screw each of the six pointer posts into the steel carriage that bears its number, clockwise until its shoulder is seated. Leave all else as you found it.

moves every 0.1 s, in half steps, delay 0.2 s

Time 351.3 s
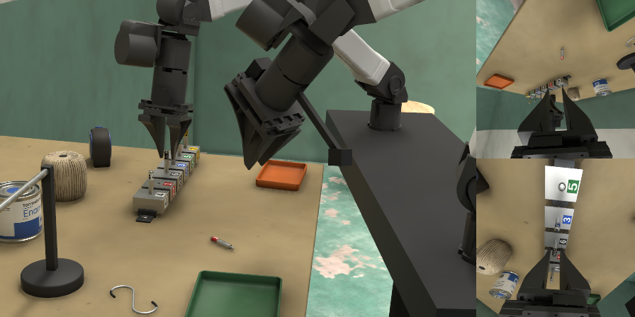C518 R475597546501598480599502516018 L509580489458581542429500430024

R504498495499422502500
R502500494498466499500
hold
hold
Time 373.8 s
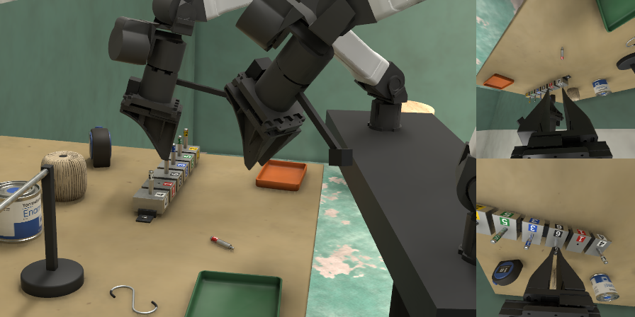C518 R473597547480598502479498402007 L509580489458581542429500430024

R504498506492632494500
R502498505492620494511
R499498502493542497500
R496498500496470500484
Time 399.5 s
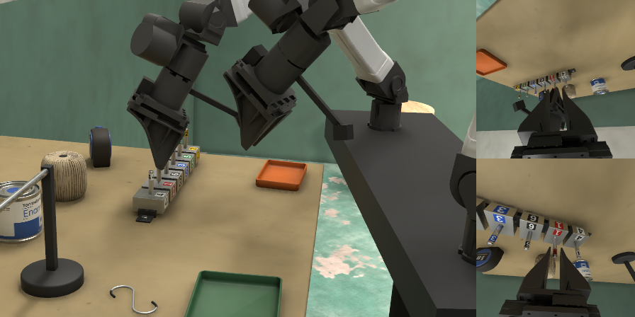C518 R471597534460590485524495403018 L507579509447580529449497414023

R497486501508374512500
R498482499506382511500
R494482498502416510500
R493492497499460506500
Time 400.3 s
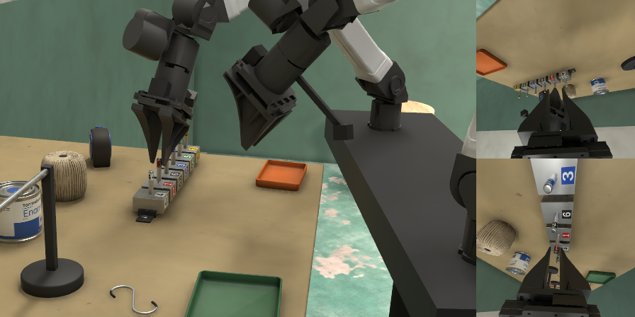C518 R471595533481590460595506468018 L507579509447579529449497414023

R502514501498538495500
R504520500495582491500
R502522501495614491500
R502520501496622489500
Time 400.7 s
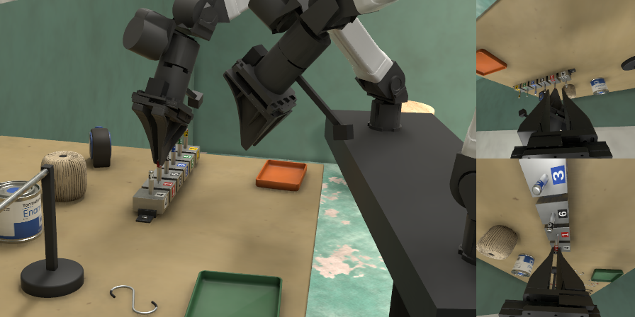C518 R472595533474589463583502445007 L507579509447579529449497414023

R502518501493622491500
R500514500491616490511
R499514502494550493500
R500518504501458498500
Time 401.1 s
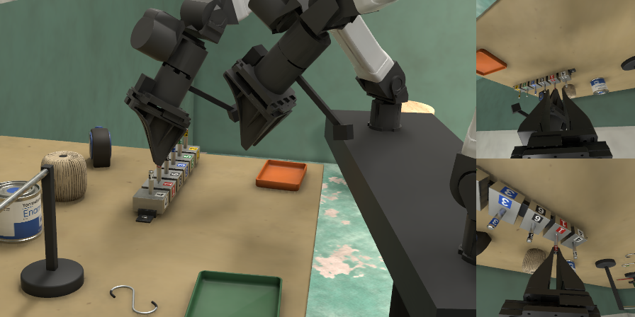C518 R471596534457590491509494401016 L507579509447579529449498414023

R503516503507396503500
R501498503508376508500
R494482498506376511500
R494480498505384513483
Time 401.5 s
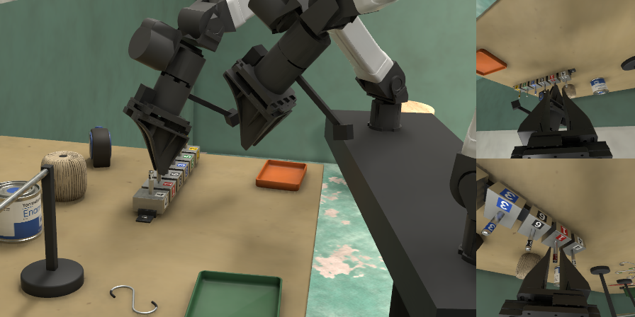C518 R472599534470590470569499428018 L507579509447579529449497414023

R494486493500454509500
R500502491496544498500
R495504496493602495500
R495504496493620495500
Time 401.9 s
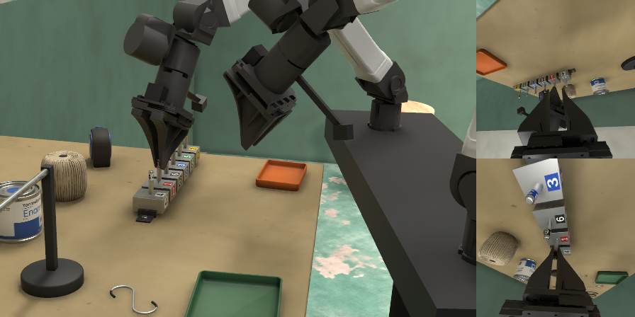C518 R472597534475590465582501443007 L507579509447579529449497414023

R495500496491624496500
R493496497488616497511
R491498500492546499500
R490502502501458503500
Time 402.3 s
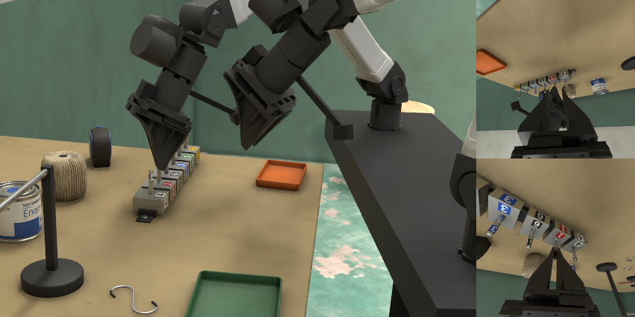C518 R472597534459590489515495401018 L507579509447579529449497414023

R494504499508398508500
R497500501509378510500
R499492502509374510500
R497488501506382511482
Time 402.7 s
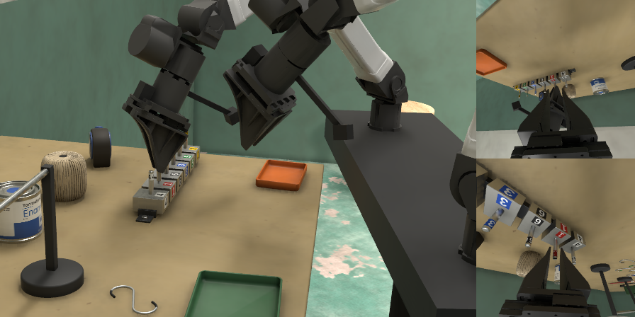C518 R471598534466590473560499420018 L507579509447579529449497414023

R498492495501456507500
R500504491496542498500
R498508495494602493500
R498508495494620493500
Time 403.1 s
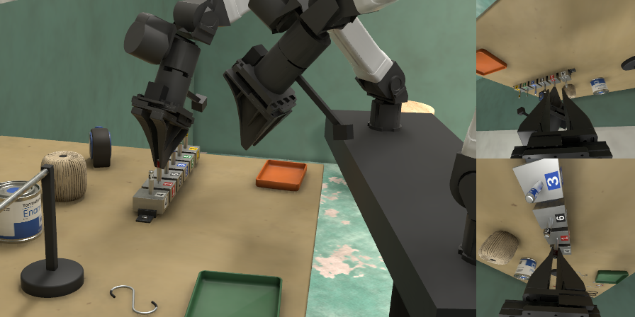C518 R472597534475590464583501444007 L507579509447579529449497414023

R495504496492624494500
R493498495489614495511
R492500499492546499500
R492504503499460502500
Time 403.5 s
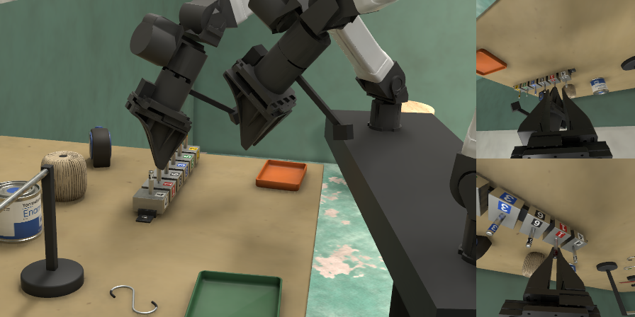C518 R472597534459590490510494401018 L507579509447579529449498414023

R497504501506398507500
R497494501509376510500
R496484500508376512500
R496480500505386513482
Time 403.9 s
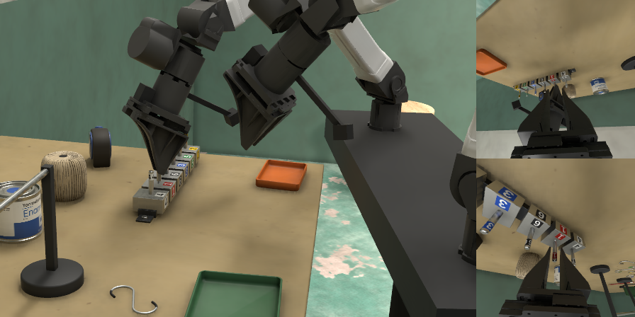C518 R472599534467590473561498421018 L507579509447579529449497414023

R493486495500456509500
R499500493496542498500
R497504497494600493500
R497504497493618495500
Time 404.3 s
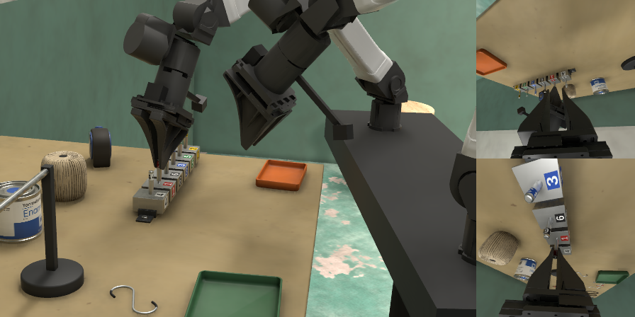C518 R472597534475590465582501443007 L507579509447579529449497414023

R497500497493624497500
R494498498489618495511
R494498499493548497500
R496502500497460501500
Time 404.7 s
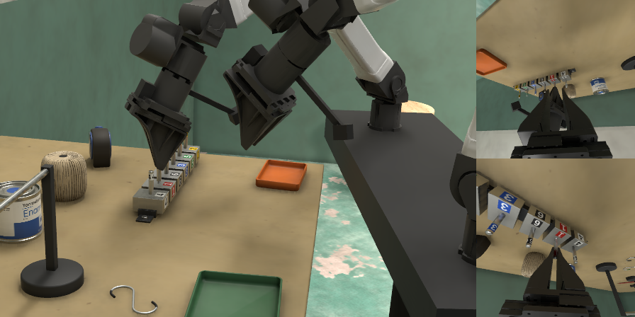C518 R472597534458590489516496401007 L507579509447579529449497414023

R496500498502400505500
R496496498503380508500
R496488498507378509500
R496486498506384511482
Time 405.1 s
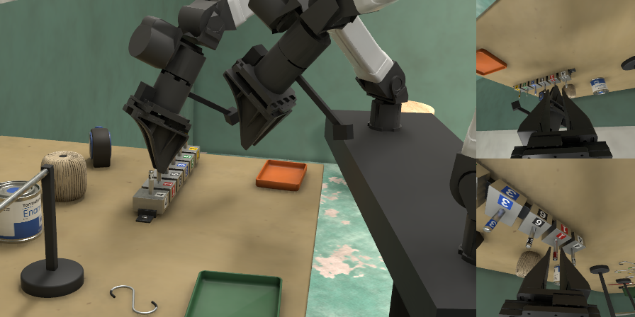C518 R471598534466590473561499421018 L507579509447579529449497414023

R499492493501456507500
R501506492496542498500
R499512497492602492500
R499512497492620492500
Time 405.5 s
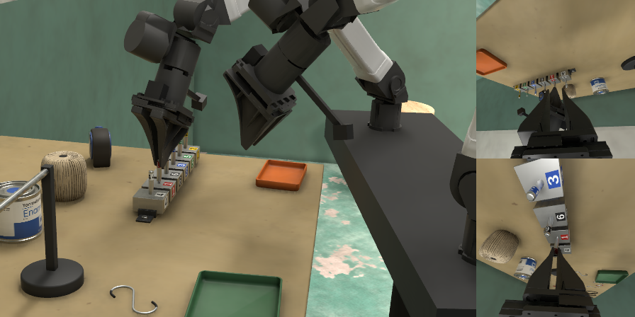C518 R472596534474590464583501444007 L507579509447579529449497414023

R496508498492622492500
R494502498492618494511
R494504499494548498500
R493508506501458503500
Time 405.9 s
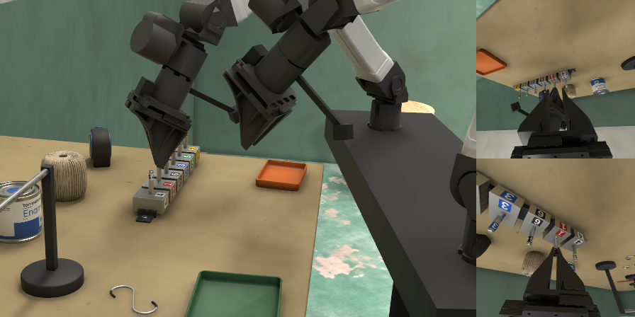C518 R472597534459590489516495401018 L507579509447579529449497414023

R497508503507398505500
R499496502508378508500
R494484498506376511500
R494482498505382513482
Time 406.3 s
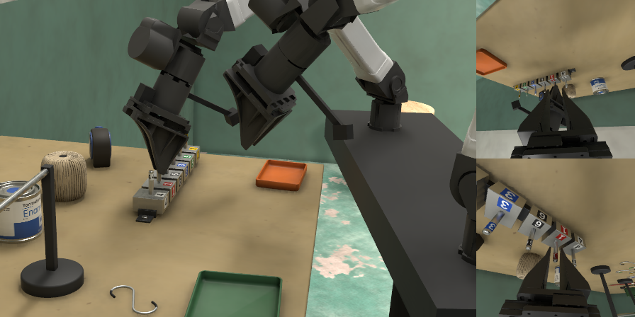C518 R472599534467591473560498420018 L507579509447579529449497414023

R494488493500456509500
R500504491496544498500
R497506497493602495500
R497506497493618495500
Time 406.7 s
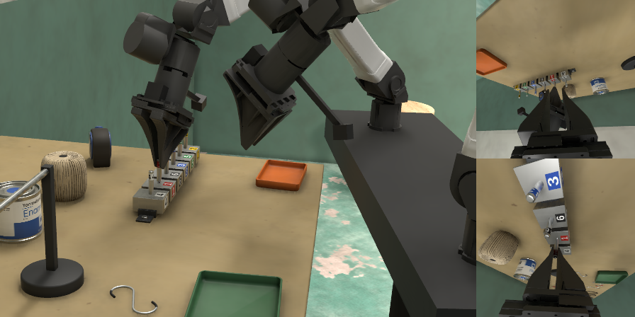C518 R472597534475590465582501443007 L507579509447579529449497414023

R495504496492624494500
R495498496489618495511
R494500499494548498500
R492506503501458503500
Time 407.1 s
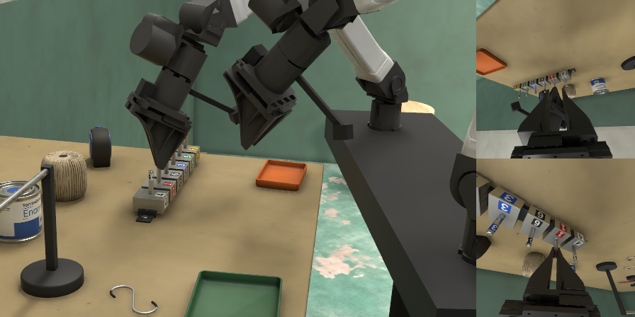C518 R472597534458590491509494401018 L507579509447579529449497414023

R496506500506396507500
R497500501507378509500
R497488501508376512500
R497484501508380512500
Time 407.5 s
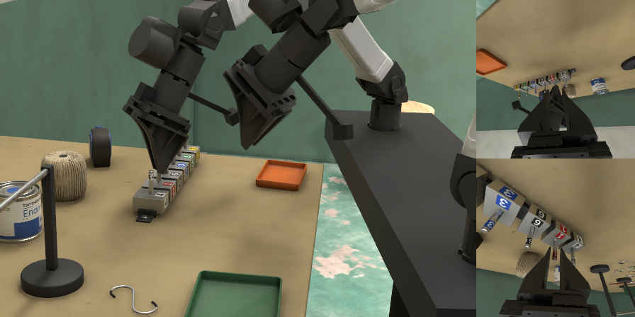C518 R472599534469590470569500428018 L507579509447579529449497414023

R496482498502418510500
R493490497499460506500
hold
hold
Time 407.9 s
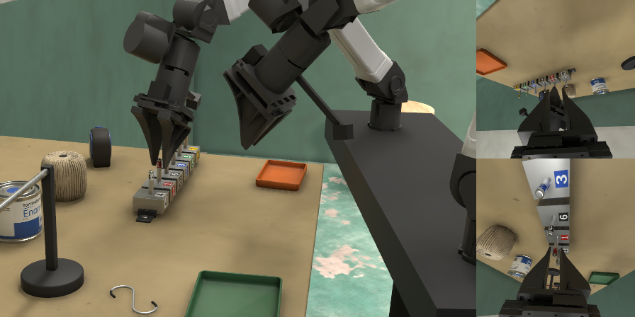C518 R472596534481590460594506467018 L507579509447579529449497414023

R499508497498546495482
R502512494495594491500
R498512499493620491500
R498512499492622492500
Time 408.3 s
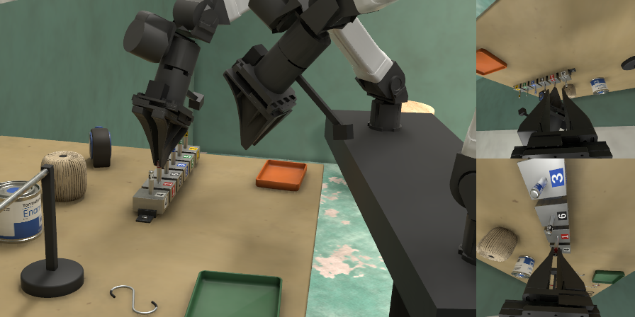C518 R472596533473590465581501441007 L507579509447579529449497414023

R498508499492624492500
R496504498492608494511
R496508500494532498500
R496510500500444500500
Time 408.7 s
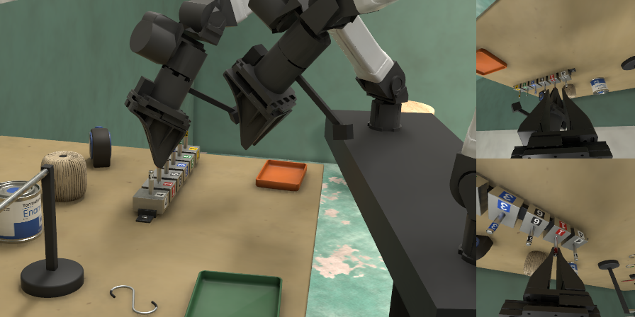C518 R471597534458590491514496401009 L507579509447579529449497414023

R497506501507392505500
R497492501507378509500
R498488499506376511500
R500486500504392511482
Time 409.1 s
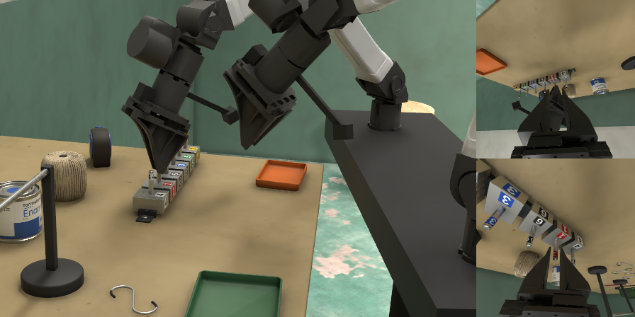C518 R471598534467590472564499423018 L507579509447579529449497414023

R500490496500472504500
R501498492494558498500
R497500497493608495500
R497498497493622495500
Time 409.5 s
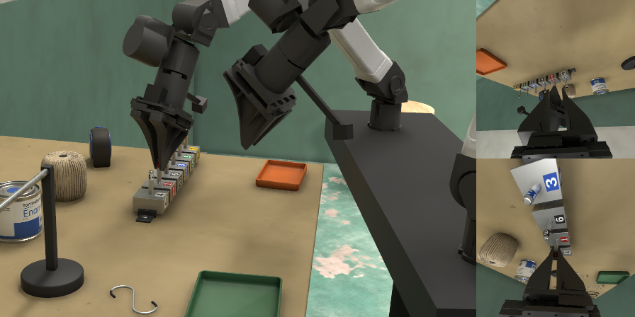C518 R472598534474590465581501441007 L507579509447579529449497414023

R495496496492624494500
R493492497489608495511
R492494499494530499500
R494496499498444504500
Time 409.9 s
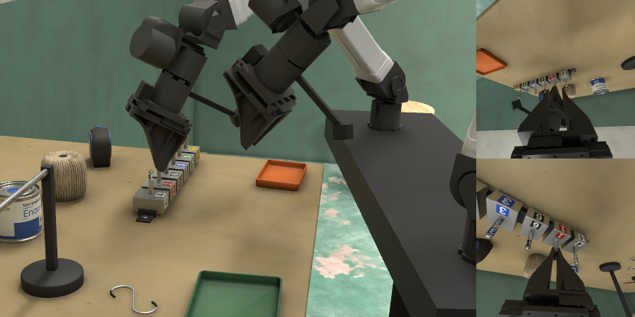C518 R472598534459591491509495401018 L507579509447579529449497414023

R496498500505390509500
R497490501507378509500
R496482500506376511500
R496480498505392513482
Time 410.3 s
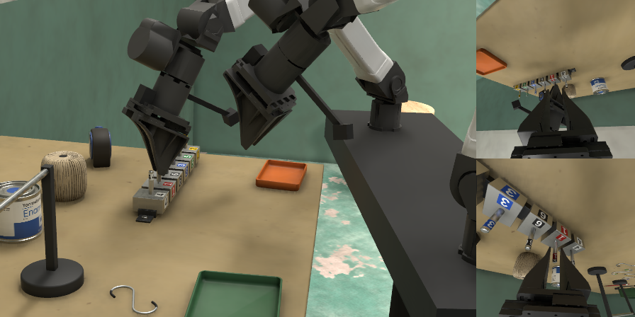C518 R472599534468590472564499423018 L507579509447579529449497414023

R495490496499472506500
R501502494495558496500
R498504499494608493500
R498504499493622495500
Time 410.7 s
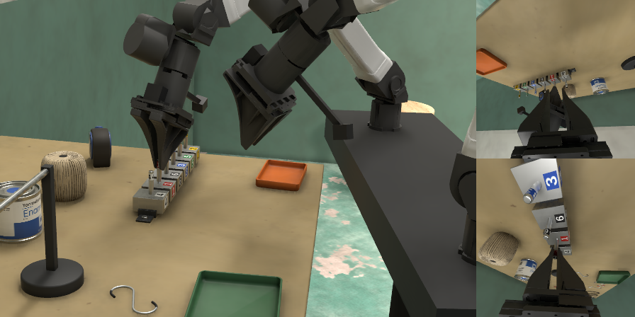C518 R472597534474590465581500441007 L507579509447579529449497414023

R496500498492624494500
R494496498489608495511
R494498499494532498500
R493502501501446503500
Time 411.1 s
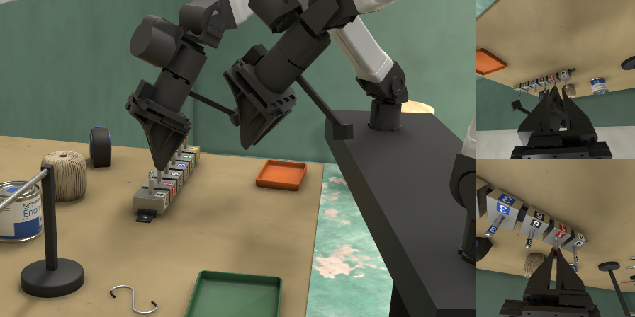C518 R472598534459591490514495401017 L507579509447579529449497414023

R494502499506392507500
R497496501507376509500
R497488501508374512500
R499488502506392511482
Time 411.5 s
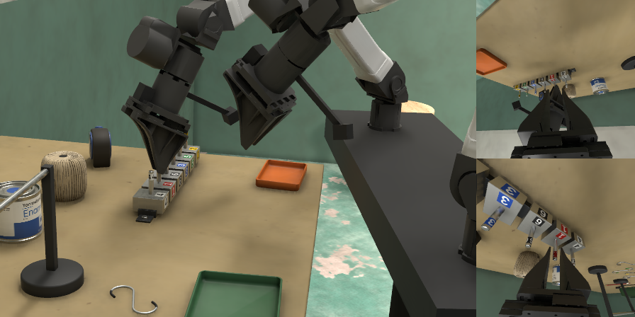C518 R471598534468590472564499423018 L507579509447579529449497414023

R498490495500472504500
R499500493494558498500
R495502496493608495500
R495500496493622495500
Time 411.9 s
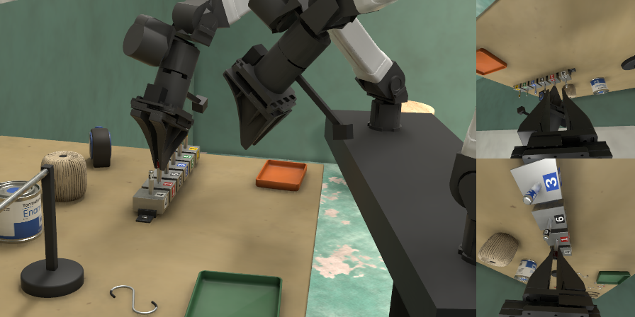C518 R472598534471590468574500433007 L507579509447579529449497414023

R495498496491624496500
R493494497488610497511
R492496499494530499500
R492500499499444502500
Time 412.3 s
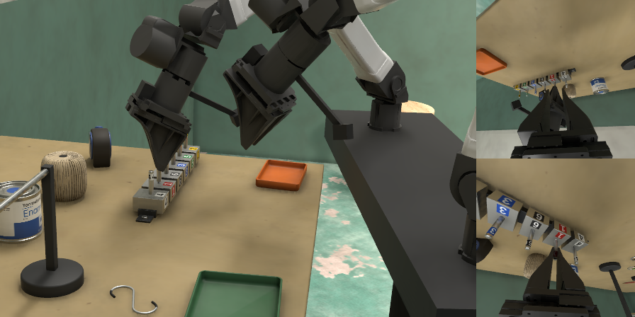C518 R472598534458590491510495401018 L507579509447579529449497414023

R494500499506392507500
R497496503509376510500
R499488502508376512500
R500486500506394511482
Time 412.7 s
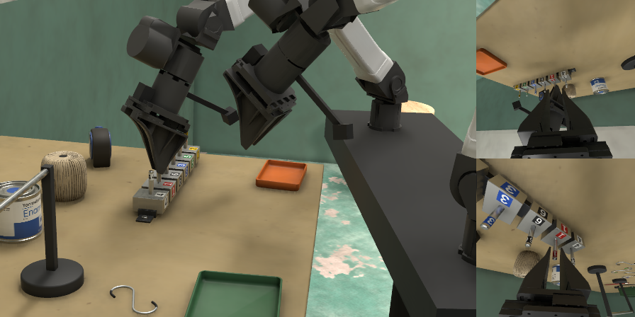C518 R471599534467590472565499424018 L507579509447579529449497414023

R499488497500470504500
R499496493494558498500
R497498497493608495500
R497498497493622495500
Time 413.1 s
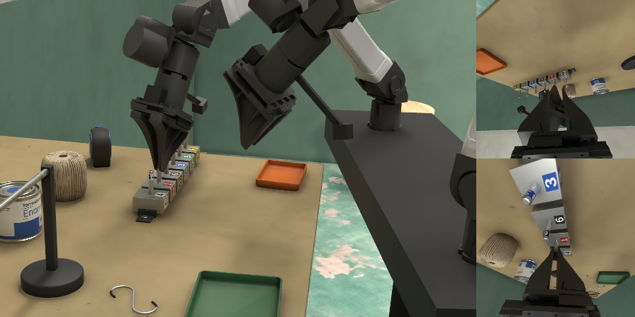C518 R472598534474590465581500441007 L507579509447579529449497414023

R494494498491624496500
R493490497491608496511
R493492501494530499500
R492496503500444504500
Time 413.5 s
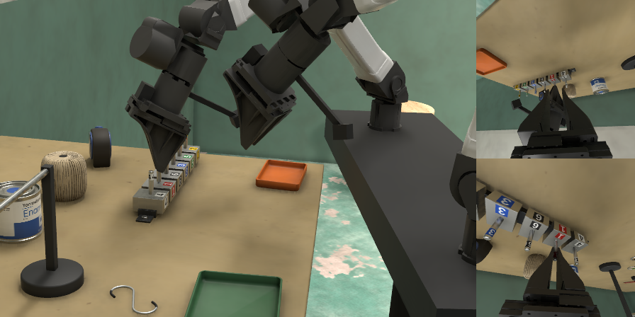C518 R472598534459591491510495401018 L507579509447579529449498414023

R497496503506392507500
R498488499509376510500
R496482498506376511500
R496482498503394512482
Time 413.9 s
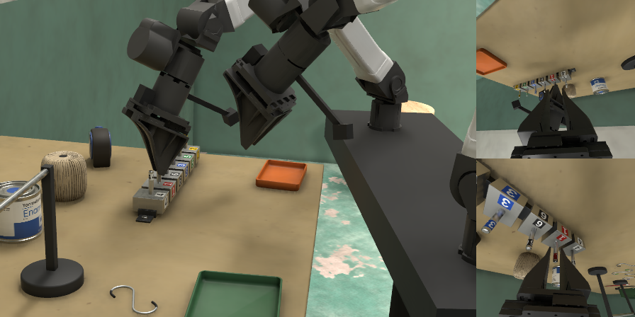C518 R472599534468590472565499424018 L507579509447579529449498414023

R495488496499474506500
R501502494496558498500
R498504499494608493500
R498502499494622493500
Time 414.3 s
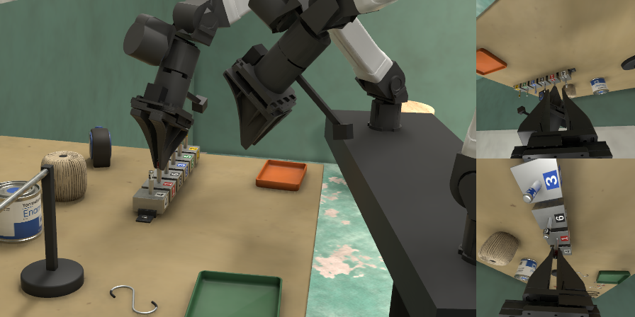C518 R472597533474590465581501441007 L507579509447579529449498414023

R498498499492624494500
R496494498491608496511
R496498500494530498500
R495500502500444500500
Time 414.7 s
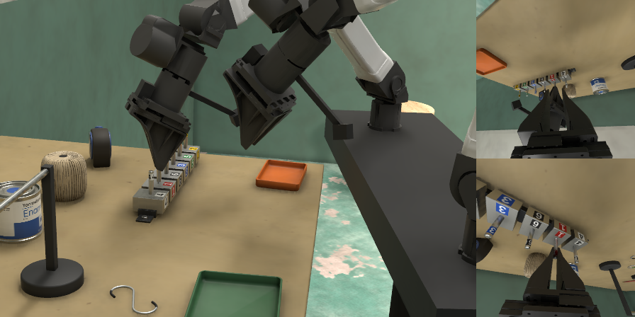C518 R472598534458590490514496401011 L507579509447579529449498414023

R496500500506390507500
R497492501509376510500
R498486499508374512500
R496484498506384511500
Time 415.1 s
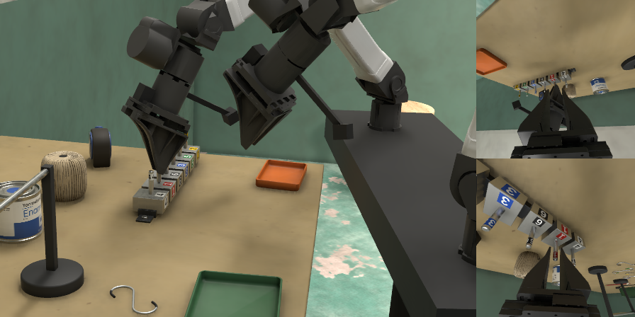C518 R471599534467590472564499423018 L507579509447579529449498414023

R493486497500426509500
hold
R499506502500494500500
hold
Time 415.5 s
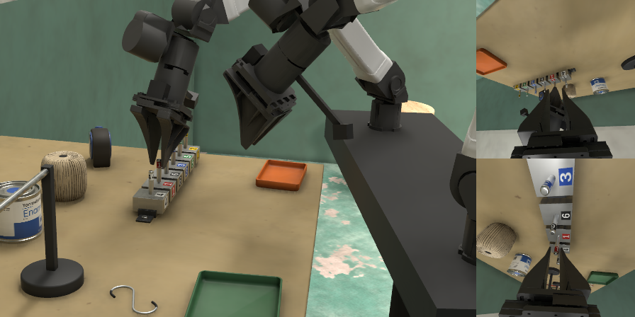C518 R471596533481589460594506468018 L507579509447579529449498414023

hold
R502514501498546495482
R505518498496594489500
R501514503493622491500
R501512503495622491500
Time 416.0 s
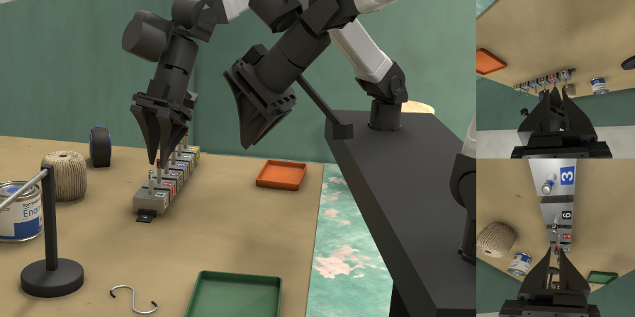C518 R472596533476589462587503450007 L507579509447579529449498414023

R501510503493624491500
R501506503491608492511
R501508503495532496500
R500510504503444499500
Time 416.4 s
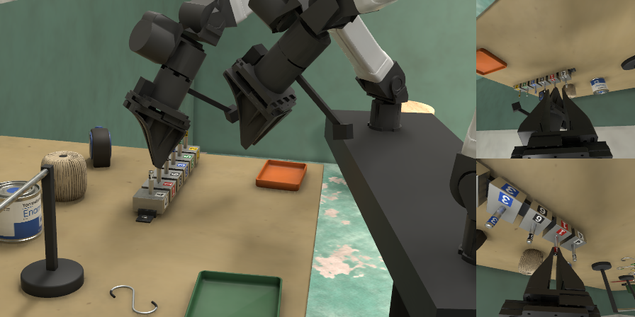C518 R471597534458590487522496403007 L507579509447579529449498414023

R501508503509390504500
R499498502509378508500
R497490501508376512500
R498490499506396511482
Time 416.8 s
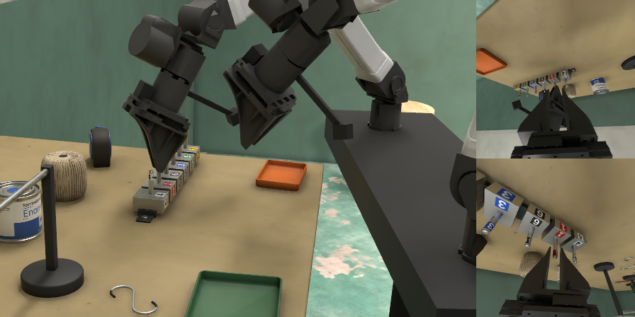C518 R471598534465590475556498417018 L507579509447579529449498414023

R498494495500474504500
R499502493495558496500
R495504496492608494500
R495504496492622494500
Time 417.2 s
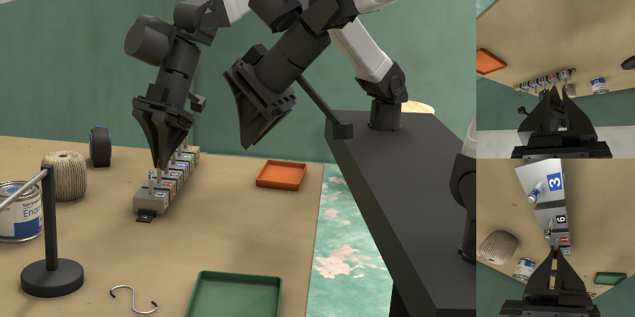C518 R472598534476590464586502448007 L507579509447579529449497414023

R493500495491624496500
R491496496491610496511
R491498500494532499500
R493500501498446504500
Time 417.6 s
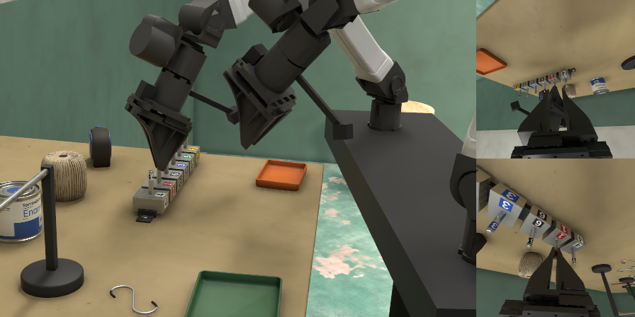C518 R472598534459590488522497403008 L507579509447579529449498414023

R497500503506392507500
R496488500509376510500
R494480498507376514500
R493480495503394512482
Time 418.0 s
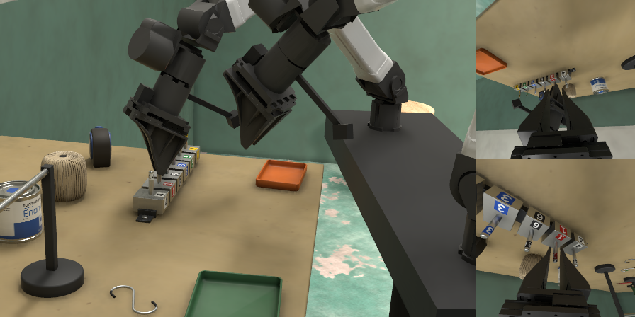C518 R472599534466591475556498417018 L507579509447579529449498414023

R496488494499474506500
R499500493494560498500
R497502497492608494500
R497502497493622495500
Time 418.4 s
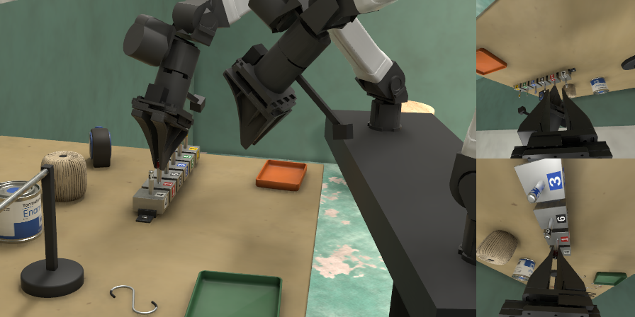C518 R472598534476590464586502448008 L507579509447579529449498414023

R495498496492624494500
R493496497489606495511
R494498499494532499500
R495502502501444503500
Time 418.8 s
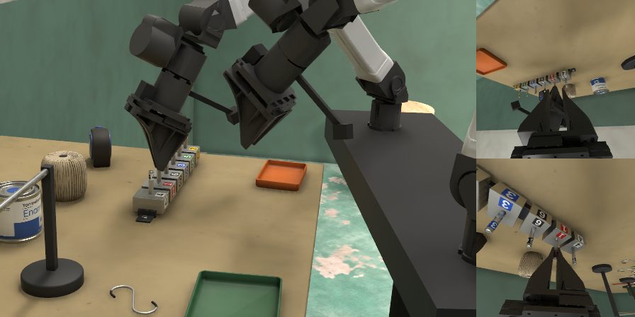C518 R472598534459590488522496402008 L507579509447579529449498414023

R495500502506392507500
R495490502507376509500
R496482500507374514500
R496482498505392513482
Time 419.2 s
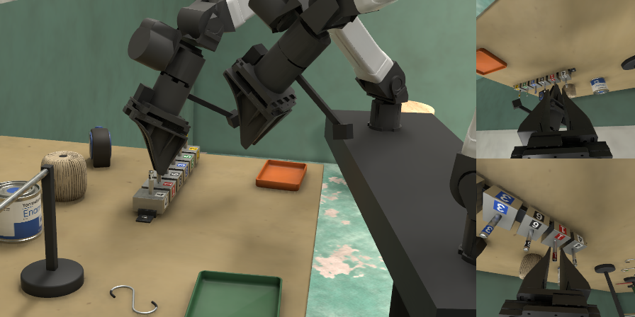C518 R471599534466591475555498417018 L507579509447579529449498414023

R496486494499474506500
R498492490494560499500
R495494496493608497500
R493494495493620497500
